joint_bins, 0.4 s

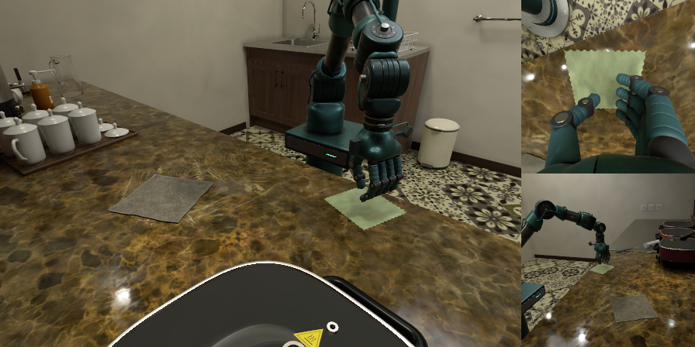R joints -43 40 82 0 58 -30, 497 440 59, 0 0 -100, 29 96 1, 24, tips 0 -22 144, 35 20 147, 12 20 147, -12 20 147, -35 20 147. Camera 1121 713 450, -62 -62 -48, -70 72 -3

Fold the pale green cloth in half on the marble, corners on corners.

127 134 134 128 117 129 49 128 128 128 128 128 128 128 128 128 128 128 128 128 128 128
